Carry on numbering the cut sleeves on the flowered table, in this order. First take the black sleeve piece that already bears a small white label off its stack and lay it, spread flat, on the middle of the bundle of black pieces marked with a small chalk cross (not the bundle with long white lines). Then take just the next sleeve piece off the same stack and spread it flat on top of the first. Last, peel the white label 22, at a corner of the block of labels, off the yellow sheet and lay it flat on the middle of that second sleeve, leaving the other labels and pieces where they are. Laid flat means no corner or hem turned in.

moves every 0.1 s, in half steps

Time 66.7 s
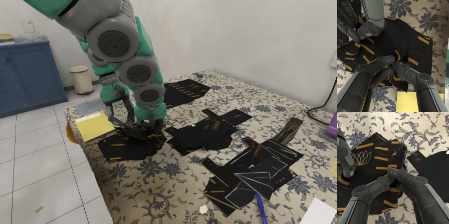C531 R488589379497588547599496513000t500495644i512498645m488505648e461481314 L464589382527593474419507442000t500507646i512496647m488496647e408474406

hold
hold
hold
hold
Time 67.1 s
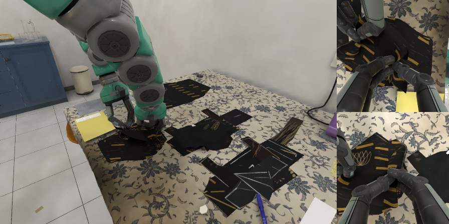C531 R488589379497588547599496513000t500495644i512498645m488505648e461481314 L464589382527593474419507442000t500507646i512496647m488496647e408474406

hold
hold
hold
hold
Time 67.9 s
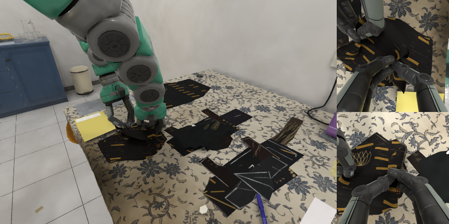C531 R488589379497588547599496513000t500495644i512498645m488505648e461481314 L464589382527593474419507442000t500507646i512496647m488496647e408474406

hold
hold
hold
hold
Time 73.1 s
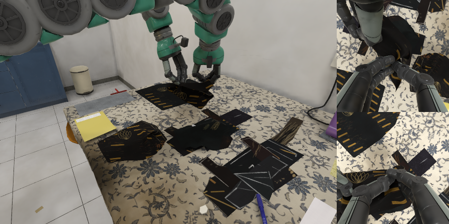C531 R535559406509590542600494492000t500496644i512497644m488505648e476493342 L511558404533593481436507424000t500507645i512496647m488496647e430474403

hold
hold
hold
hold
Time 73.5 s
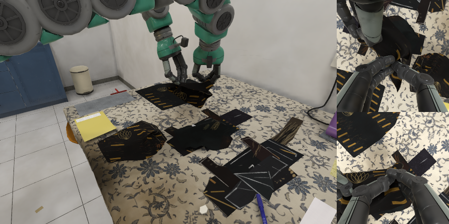C531 R535559406509590542600494492000t500496644i512497644m488505648e476493342 L511558404533593481436507424000t500506645i512496647m488496647e430474403

hold
hold
hold
hold
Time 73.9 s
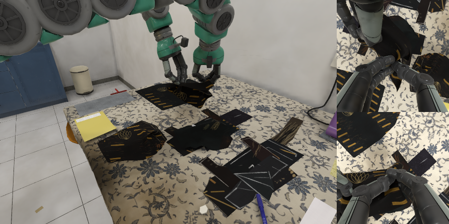C531 R535559406509590542600494492000t500496644i512497644m488505648e476493342 L511558404533593481436507424000t500506645i512496647m488496647e430474403

hold
hold
hold
hold
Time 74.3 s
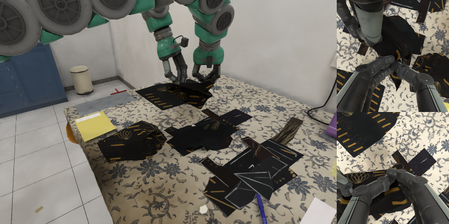C531 R535559406509590542600494492000t500496644i512497644m488505648e476493342 L511558404533593481436507424000t500506645i512496647m488496647e430474403

hold
hold
hold
hold
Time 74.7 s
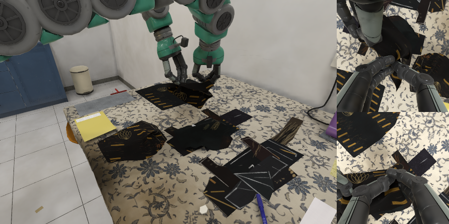C531 R535559406509590542600494492000t500496644i512497644m488505648e476493342 L511558404533593481436507424000t500506645i512496647m488496647e430474403

hold
hold
hold
hold
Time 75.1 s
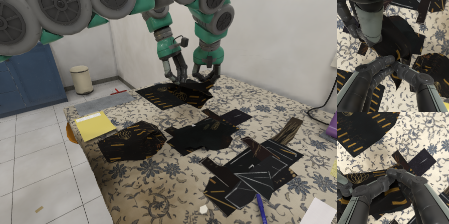C531 R535559406509590542600494492000t500496644i512497644m488505648e476493342 L511558404533593481436507424000t500506645i512496647m488496647e430474403

hold
hold
hold
hold
hold
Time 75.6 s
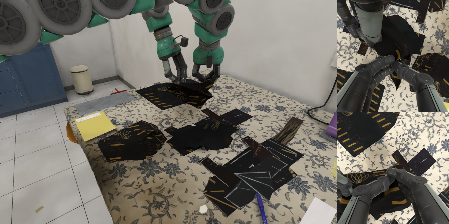C531 R535559406509590542600494492000t500496644i512497644m488505648e476493342 L511558404533593481436507424000t500506645i512496647m488496647e430474403

hold
hold
hold
hold
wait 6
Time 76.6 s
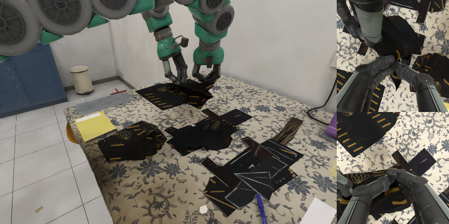C531 R535559406509590542600494492000t500496644i512497644m488505648e476493342 L511558404533593481436507424000t500506645i512496647m488496647e430474403

R504502500 L504502502
R518514504504504500500 L517514506499500497500
R534528507509506500500 L533526509497500497500
R540538503512508499500 L540536505497500497500
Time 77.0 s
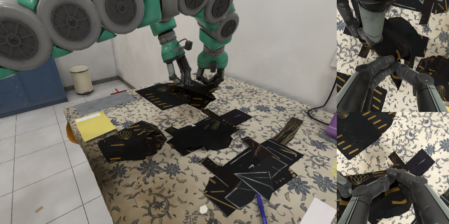C531 R540563407510589545599495489000t500496644i512497644m488505648e479499342 L516562405534592479436507424000t500506645i512496647m488496647e433478404

R537542495512508499500 L537544497497500497500
R524544480507506499500 L524546480
R512542468 L513540466
R503538460 L505540460501500498500
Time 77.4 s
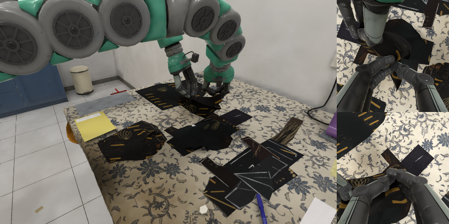C531 R544572402512587548599495485000t500496644i512497644m488505648e481503338 L521571400535591479436507424000t500506645i512496647m488496647e438486402

R500538456 L501540459
R501534459 L497540457
R501536459499498502500 L499536458501500498500
R500536461498494504500 L500534461500500496500
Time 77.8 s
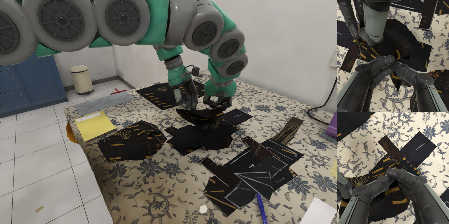C531 R544580393511587549599495486000t500496643i512497644m488505648e482501332 L521579392536591479436507424000t500506645i512496647m488495648e439489397

R501534459498492505500 L499534458500500496500
R503532460497492507500 L499532458500500496500
R502532457496492509500 L499530458500500496500
R500532461494492508500 L501530463499500493500
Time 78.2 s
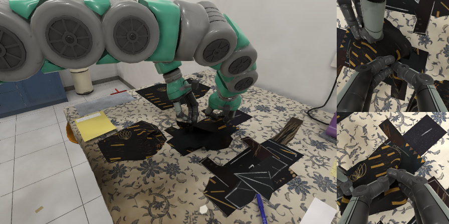C531 R544587384503588547600501492000t500496643i512497644m488505648e486506328 L521586383539590478436509424000t500506645i512496647m488495648e440491392

R501528468495492506500 L500530465
R501524478498494505500 L504526477
R502524486 L504524486
R499526493 L505524494
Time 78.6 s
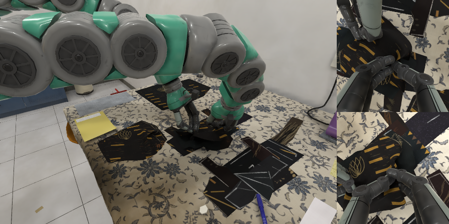C531 R544592380499589545600503496000t500496643i512497644m488505648e489511325 L521592378540589478436510424000t500506645i512496647m488495648e441494389

R497526497 L508524497
R500526500 L508524501
R500524500 L507524503501500498500
R499514502 L505516502
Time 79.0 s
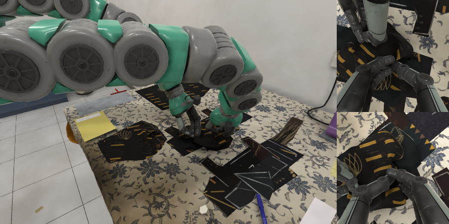C531 R544597380499589545600503495000t500496643i512497644m488505648e490515325 L523597379540589478436510424000t500506645i512496647m488495648e443499388

R499504502
L500500500
hold
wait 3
L501500498
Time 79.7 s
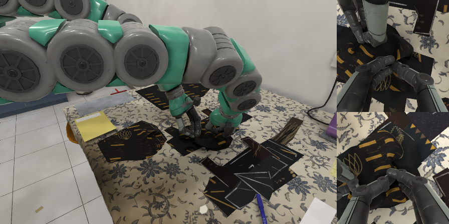C531 R544598380499589545600503495000t500496643i512497644m488505648e489515325 L523597379541589478436511424000t500506645i512496647m488495648e443499388

hold
hold
hold
hold
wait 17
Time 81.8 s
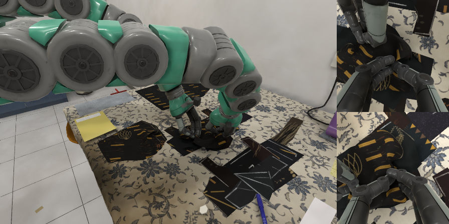C531 R544597380499589545600503495000t500496643i512497644m488505648e489515325 L523597378541589478436511424000t500506645i512496647m488495648e443499388

hold
hold
hold
hold
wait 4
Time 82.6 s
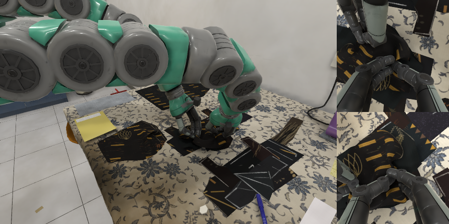C531 R544597380499589545600503495000t500496643i512497644m488505648e489515325 L523597378541589478436511424000t500506645i512496647m488495648e443499388

hold
hold
hold
hold
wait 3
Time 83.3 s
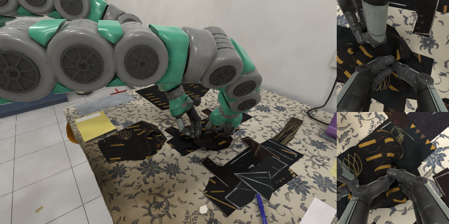C531 R544598380499589545600503495000t500496643i512497644m488505648e489515325 L523597378541589478436511424000t500506645i512496647m488495648e443499388

hold
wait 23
L499500497t500479488i500518490m500518490
L497500497t500495495i500503496m500503495
L496500494t500513500i500486499m500486499
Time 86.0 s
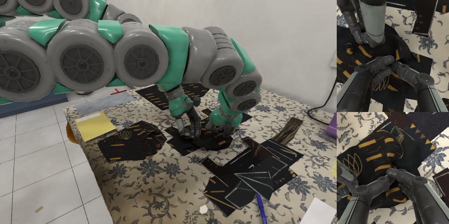C531 R544597380499589545600503495000t500496643i512497644m488505648e489515325 L523597378541589478436511424000t500506644i512494646m488494646e443499388

L496500494t500520500i500482499m500483499
L496500494t500521502i500479501m500479501
L495500496t500511501i500488501m500488501
L495500496i500495500m500495500
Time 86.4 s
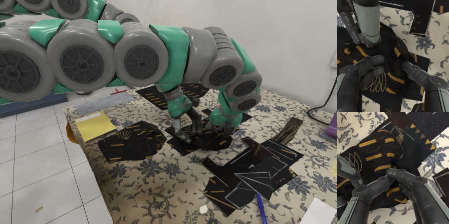C531 R544597380499589545600503495000t500496643i512497644m488505648e489515325 L522597377541589478436511424034t500526645i512476647m488476647e442498387

L495498496
L495480496
L493460501
L490454513
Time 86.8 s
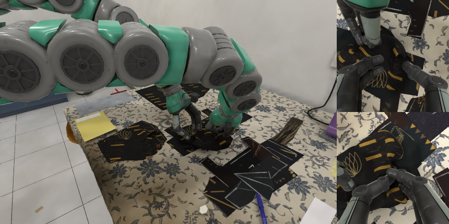C531 R544597380499589545600503495000t500496643i512497644m488505648e489515325 L520592377541589478436511424035t500527646i512475646m488475646e441495387

L484460530498500499500
L477470556499496497500
L468478580500494496500
L464482594498494495500
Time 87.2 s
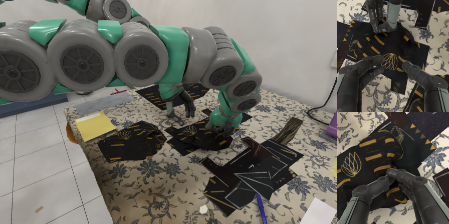C531 R544597380499589545600503495000t500496643i512497644m488505648e489515325 L515585390544587479439513422035t500527646i512475646m488475646e435488396

L462480593498496495500
L467484577500496496500
L477488556
L487494534500498500500
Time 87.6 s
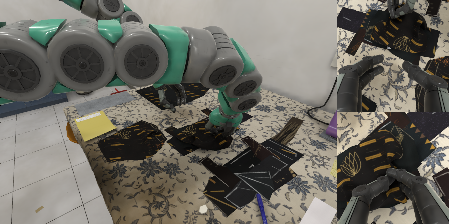C531 R544597380499589545600503495000t500496643i512497644m488505648e489515325 L509582405548586480441514420035t500527646i512475646m488475646e427485409

hold
hold
hold
R500492500498500490500
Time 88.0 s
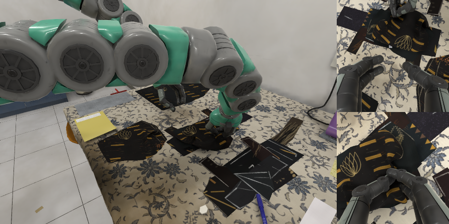C531 R544598380500589545600503495000t500496643i512497644m488505648e489515325 L509582405547586480441514420035t500527646i512475646m488475646e426485410

R499482502496500480500
R497476503495500472500
R499474502493500466500
R500480500492502464500
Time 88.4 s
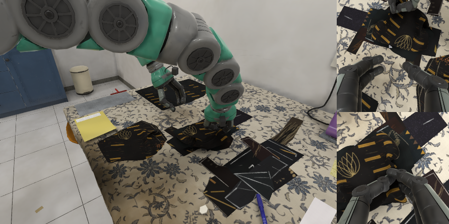C531 R545593380519589542598481496000t500496643i512497644m488505648e482502326 L509582405547586480441514420035t500527646i512475646m488475646e426485410

R504482502495502463500
R503488503494502464500
R503488503492502464500
R503492503492502464500
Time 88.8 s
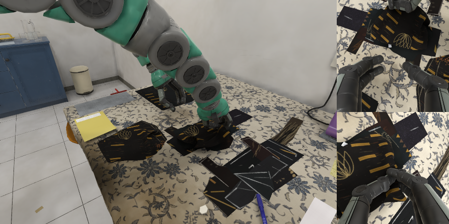C531 R546590381543582538589455496000t500497643i512497644m488505648e474494329 L509582405547586480441514420035t500527646i512475646m488475646e426485410

R506490505494502464500
R505494504496502470500
R502498501496500479500
R500500500499500488500
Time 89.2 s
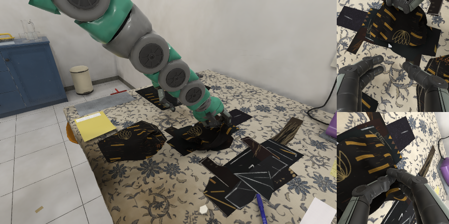C531 R547588381558573535579439497000t500497643i512497644m488505648e468493333 L509582405547586480441514420035t500527646i512475646m488475646e426485410

hold
hold
hold
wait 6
R497508501498500490500
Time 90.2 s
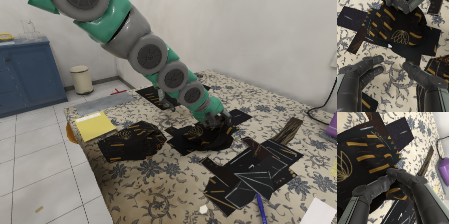C531 R547588381559573535579438496000t500497643i512497644m488505648e467493334 L509582405547586480441514420035t500527646i512475646m488475646e426485409

R496514500497500481500
R491516500499500478500
R489516500501500478500 L500500500
R485512500
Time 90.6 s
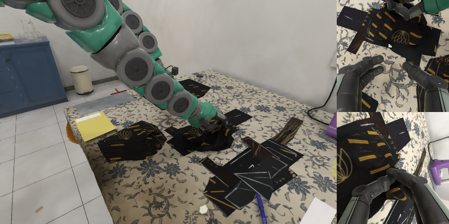C531 R545591381569563535568427497000t500497643i512497644m488505648e462498339 L509582406547586480441514420035t500527646i512475646m488475646e426485410

R479512497
R478510499499500502500
R478510499499500506500
R480508500501500513500
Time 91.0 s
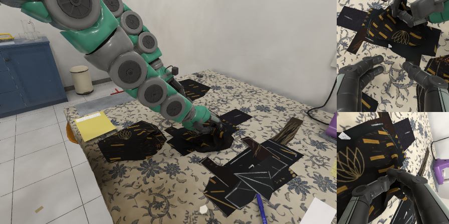C531 R541594381567565535570429497000t500497643i512497644m488505648e460498340 L509582405547586480441514420035t500527646i512475646m488475646e426485410

R480506500500500520500
R485506500501500527500
R485508500500500533500t500518489
R487508499501500538500
